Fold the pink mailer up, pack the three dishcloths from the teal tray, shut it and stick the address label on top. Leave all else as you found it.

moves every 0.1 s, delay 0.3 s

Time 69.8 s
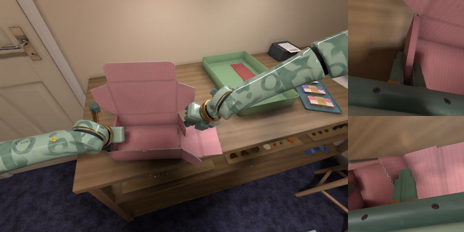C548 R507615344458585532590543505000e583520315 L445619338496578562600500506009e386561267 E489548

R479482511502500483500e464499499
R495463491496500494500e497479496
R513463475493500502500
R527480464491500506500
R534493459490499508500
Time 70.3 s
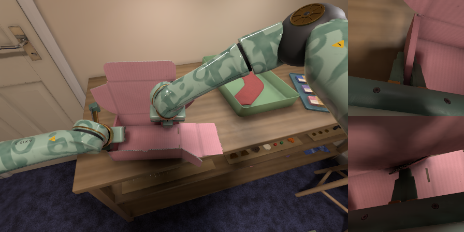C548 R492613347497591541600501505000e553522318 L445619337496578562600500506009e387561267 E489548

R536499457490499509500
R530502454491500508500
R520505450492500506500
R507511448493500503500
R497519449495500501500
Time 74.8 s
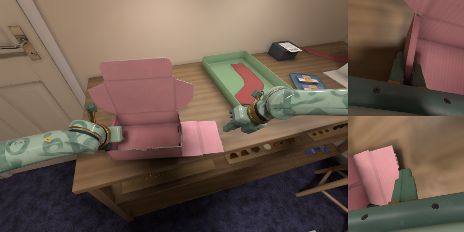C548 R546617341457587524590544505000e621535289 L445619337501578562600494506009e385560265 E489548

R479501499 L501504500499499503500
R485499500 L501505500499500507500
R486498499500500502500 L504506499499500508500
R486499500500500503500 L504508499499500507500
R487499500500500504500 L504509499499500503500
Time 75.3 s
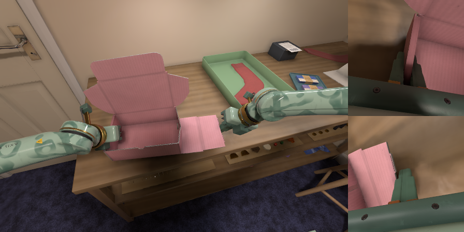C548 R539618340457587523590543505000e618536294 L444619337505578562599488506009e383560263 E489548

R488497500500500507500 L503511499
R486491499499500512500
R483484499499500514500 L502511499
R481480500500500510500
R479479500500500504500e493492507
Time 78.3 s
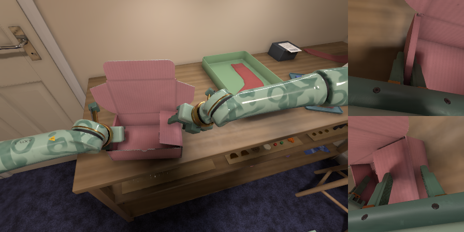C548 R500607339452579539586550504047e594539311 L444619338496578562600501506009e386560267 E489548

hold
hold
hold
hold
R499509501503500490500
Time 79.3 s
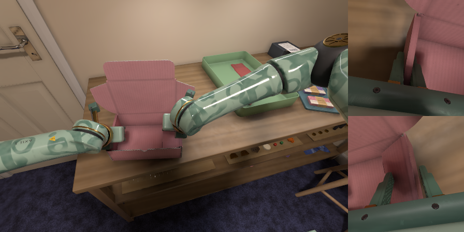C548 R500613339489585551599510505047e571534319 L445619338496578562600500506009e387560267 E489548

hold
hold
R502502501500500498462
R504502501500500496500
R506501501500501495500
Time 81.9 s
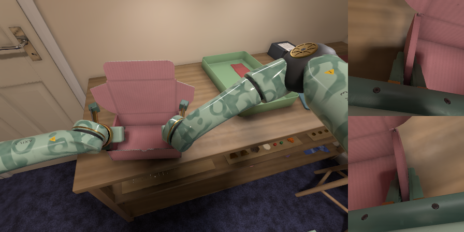C548 R503620342499579561600496506011e563538320 L444619338496578562600501506009e386561268 E489548

R499510502501501496512
R499507502501501495500e493510500
R499509502501502495500e492515499
R499512502502502495500e490516499
R498512502503502495500e488513499
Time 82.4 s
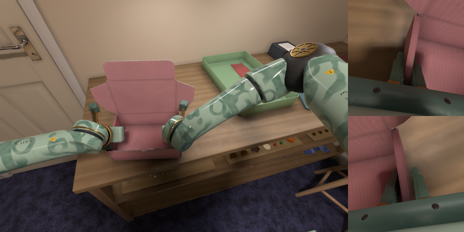C548 R503621341500580561600494507022e563538320 L444619338496578562600500506009e386561267 E489548

R498512502503502496500
hold
R498511503
hold
hold
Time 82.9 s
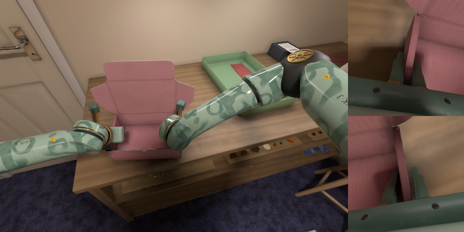C548 R503621341504580560599489507022e563541320 L444620338496578562600500506009e386561268 E489548

R498507503504503498512 L502510499499500499525
R498500503 L502506499
R497483501 L503484497
R498463499 L501455496e492476503
R500447495 L500440491499500499500e490466503
R505444493501501500500 L498441485496500499500e489465499
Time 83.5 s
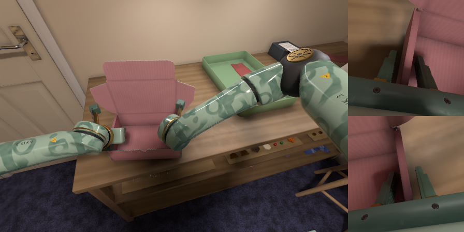C548 R503620341506580560599488506034e562541319 L445620336496579561600500506034e387561267 E489548

R518452494497502501500 L491454471490500498500e485466490
R534462495493504502500 L486467457483501497500
R547475495491505503500 L483476447478501496500
R554486496490506504500 L482481444477501495500
R557492499489506504500 L481484443476502495500
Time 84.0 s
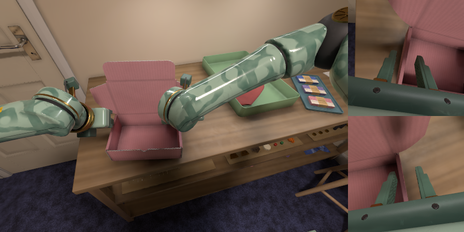C548 R508595338506580559599489504034e568524318 L443593327499585553600498506034e381545265 E489548

R557493505489505503500 L482485447477502495500
R554496516490504503500 L489490466484501497500
R548500528492504503500 L496496487
R543504537494504502500
R540504541496503501500
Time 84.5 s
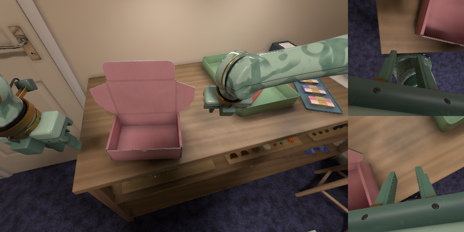C548 R537588340506590543600495497034e600521307 L434583299508598518599491506034e370533250 E489548

R538503542497502501500
R538504542496502501500
R538504543496502501500
R538504543497502501500
R537504543497502501500e487504512
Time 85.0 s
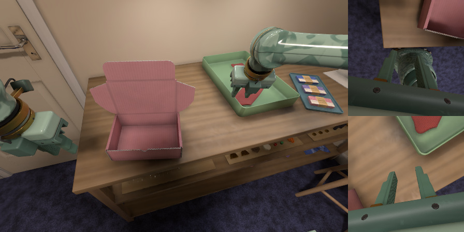C548 R559589360504594533600498492034e613526298 L433583298508599514599491506034e370532249 E489548

R535504540497502501500e483503514
R522501525
hold
R500499501
hold
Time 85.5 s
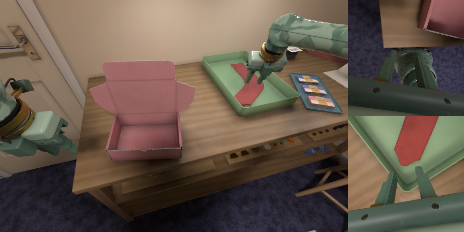C548 R578592382503597525599500488034e607529303 L433583298508599514599491506034e370532248 E489548

hold
hold
hold
R500499498
R501498498 L500500498
hold
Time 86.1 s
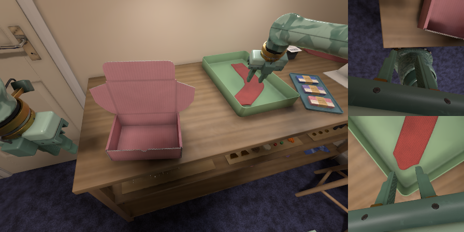C548 R578592383503597526599500488034e606529304 L433583298508599514599491506034e370532249 E489548

hold
hold
hold
B501495500
B503487500
B504477500
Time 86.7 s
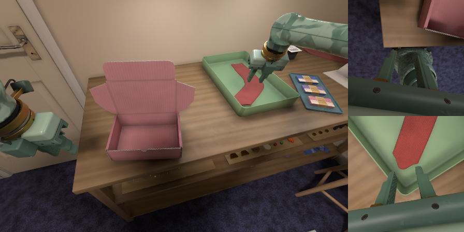C548 R578591383503597526599500488034e607529303 L433583298508599514599491506034e369532248 E489548

B506468500
B508460500
L501499500 B509453500
B510446500
B511441500
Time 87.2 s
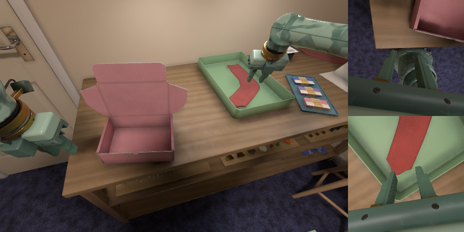C548 R579591383504596526599499488034e607529303 L433583298508599514599491506034e370532248 E489548

B512438500
B513434501
B513432501
B513433500
B513435500
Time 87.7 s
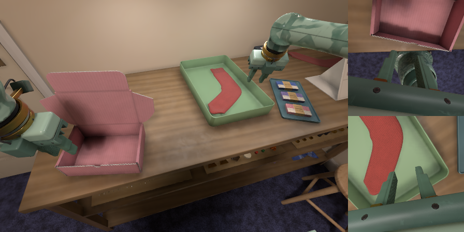C548 R578591383503597526599500488034e607529303 L433583298508599514599491506034e369532248 E489548

B512438500
B511442500
B510448500
B508455500
B507462500
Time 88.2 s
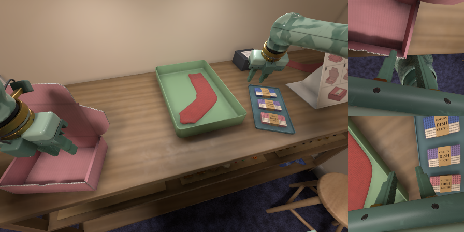C548 R578591383503597526599500488034e607529303 L433583298508599514599491506034e369532248 E489548

B506470500
B504480500
B502490500
hold
hold
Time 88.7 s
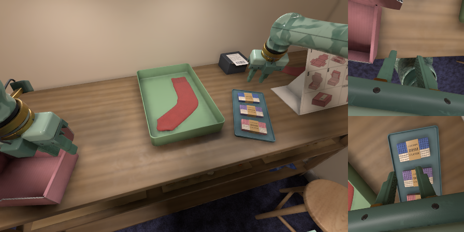C548 R578591383503597526599500488034e606529303 L433583298508599514599491506034e369532248 E489548

hold
hold
R505528501500502500540
R509551502500503500540
R508541501500502500540
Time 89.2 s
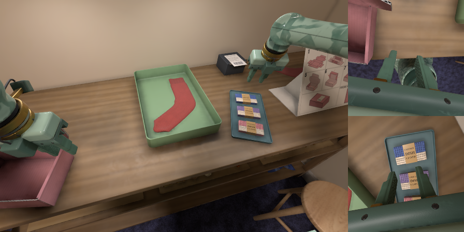C548 R578591383503597526599500488034e607529303 L433583298508599514599491506034e370532248 E489548

R504514500500501500533
hold
hold
hold
hold
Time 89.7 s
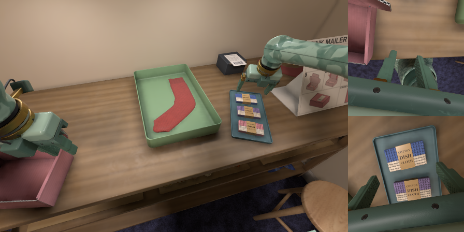C548 R581606384504597525599500485108e605536304 L433583297508599514599491506034e369532248 E489548

hold
R502513510
R504528519
R503537519500501500500
R502536513501501500500
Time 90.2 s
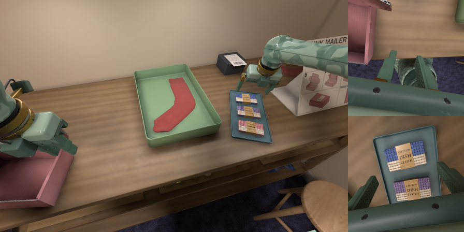C548 R581606384504597525599500485108e605536304 L433583298508599514599491506034e369532248 E489548

R501524505
R501513501
hold
hold
hold
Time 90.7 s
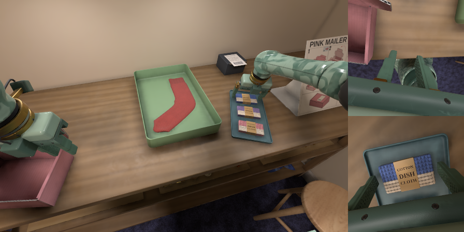C548 R582622391504597525599500484108e595546310 L433583298508599514599491506034e369532248 E489548

hold
R500500500500500500477
hold
hold
R500500499
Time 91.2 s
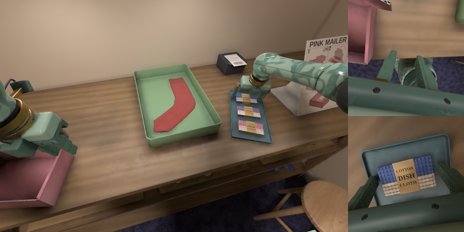C548 R582623391504597526599500484102e594547310 L433583298508599514599491506034e369532248 E489548

R500492498
R499477497e510484497
R498473490500500500495e517480493
R496482477500501500500e525483486
R495492467e529488481
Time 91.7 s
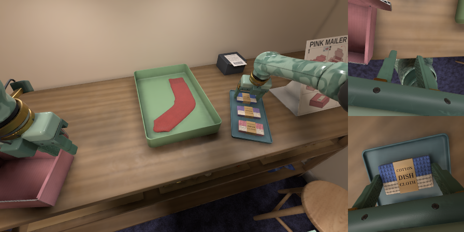C548 R582621391504597526599500484088e595546310 L433583298508599514599491506034e369532248 E489548

R494498463499501501500e527491481
R494504465
R495511471
R496513480
R498511490
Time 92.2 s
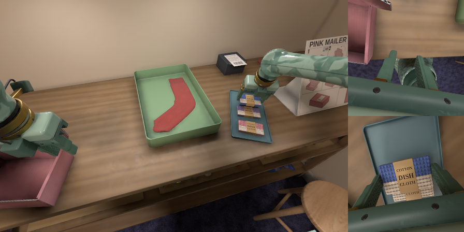C548 R580614377504596526599500483087e608538303 L433583298508599514599491506034e369532248 E489548

R500506497
hold
hold
R500500500500500500523
hold
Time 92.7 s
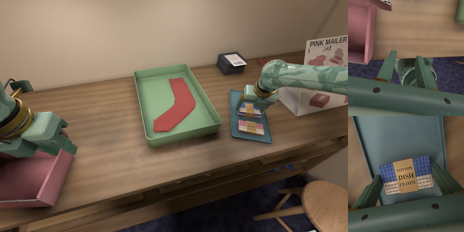C548 R579619370504597525598500483087e612539299 L433583297508599514599491506034e369532248 E489548

hold
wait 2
R500503499
R500508499
R500509500
R501507500
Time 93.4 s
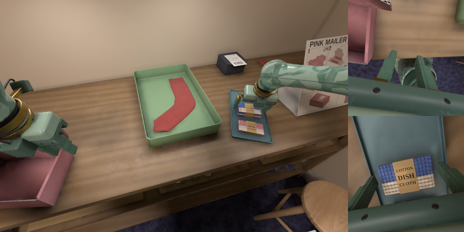C548 R579619370504597525598500483110e612539299 L433583298508599514599491506034e369532248 E489548

R500504499
hold
hold
hold
R500499500501500500474
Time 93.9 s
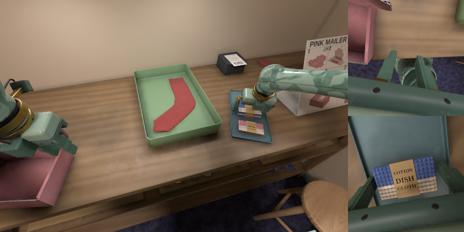C548 R579623370504597525598500483110e611541299 L433583297508599514599491506034e369532248 E489548

hold
hold
hold
R500492499
R500478498500501500500
R498473490
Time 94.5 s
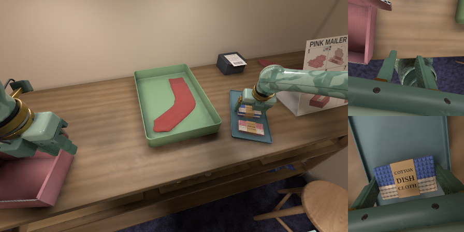C548 R579623370504596526598500483091e611541299 L433583298508599514599491506034e369532248 E489548

R495482477500502500493
R494492468500502500504
R493498465499502501500
R494503466499503501500
R495511472e507501491
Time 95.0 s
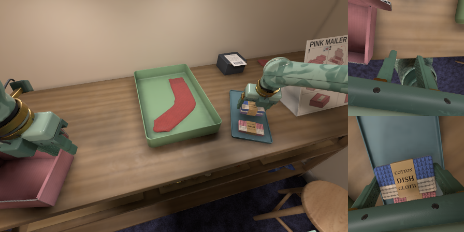C548 R578614365505596526598500481089e616537296 L433583298508599514599491506034e369532248 E489548

R496513480e502501497
R498510491500501500500
R499505498
hold
hold
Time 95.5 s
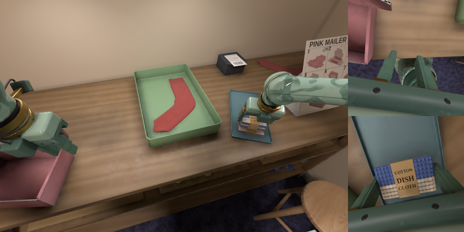C548 R575618350505597526597501478088e621537290 L433583298508599514599491506034e369532248 E489548

hold
R501500499500500500521
hold
hold
hold
R500502500
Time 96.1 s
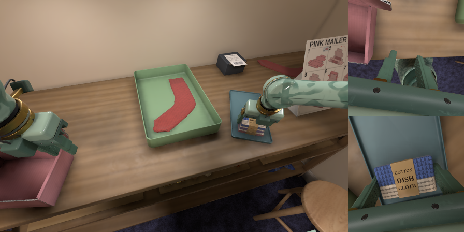C548 R575619350505596526597501477094e621537290 L433583298508599514599491506034e369532248 E489548

R500506500
R500508499
R500508499
R500506500
hold
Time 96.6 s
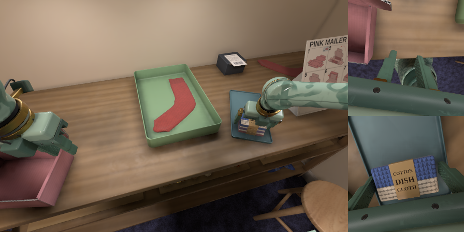C548 R575621350505597526597501477110e620538290 L433583298508599514599491506034e369532248 E489548

hold
hold
R500499499500500500475
hold
hold
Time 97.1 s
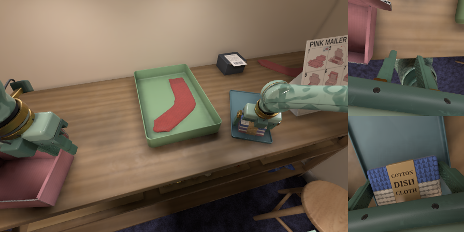C548 R575623350506597526597501477110e620539291 L433583298508599514599491506034e369532248 E489548

hold
R499489500
R498469500
R491458497500498500500
R479460494500496500490
